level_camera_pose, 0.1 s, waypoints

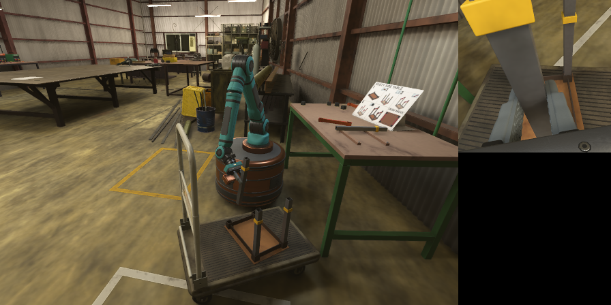R 86 698 1175, 50 47 -73, -81 -4 -59, 25. Base. Camera 1214, 0 40 91, 100 -1 0
R522674544550547427419496441025 B500500500

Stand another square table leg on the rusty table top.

R504691540547535419413500450000
